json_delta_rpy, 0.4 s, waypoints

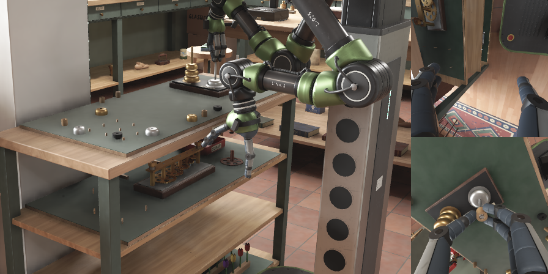R 553 -300 144, -4 2 -100, -86 51 5, 8, tips 0 -12 145, 12 14 147, -12 12 147. L 176 216 -8, 39 -2 -92, -92 5 -39, 126, tips 0 75 145, 12 -74 147, -12 -74 147. Base. Camera -638 1573 565, 52 -80 -31, -83 -55 3

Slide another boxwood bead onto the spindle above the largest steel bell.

{"right": {"position": {"x": 0.0, "y": 0.7, "z": -57.6}, "rotation": {"roll": 0.0, "pitch": -0.1, "yaw": 0.0}, "grip": 0.00, "thumb": {"thumb_x": 0.0, "thumb_y": 5.0, "thumb_z": -2.3}, "index": {"index_x": 0.0, "index_y": -5.2, "index_z": -1.1}, "middle": {"middle_x": 0.0, "middle_y": -3.8, "middle_z": -1.2}}, "left": {"position": {"x": 0.1, "y": 0.0, "z": 0.0}}, "base": {"forward": -0.1, "left": 0.0, "turn_left": 0.0}}
